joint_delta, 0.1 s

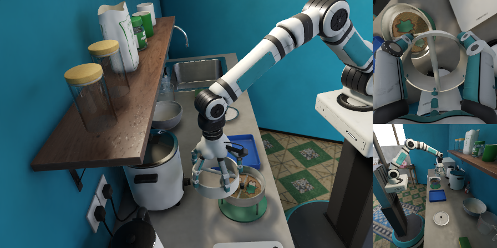R joints -16 36 80 -1 63 25, 675 173 218, -1 -1 -100, 99 -14 0, 142, tips 0 -77 148, 75 -25 147, 48 66 147, -47 64 147, -73 -24 147. Torso joints 806. Camera 798 820 869, -6 -82 -57, -98 16 -12

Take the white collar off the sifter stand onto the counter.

R500577376500545500485t500547495i430524483m457441486r543440484l569522483
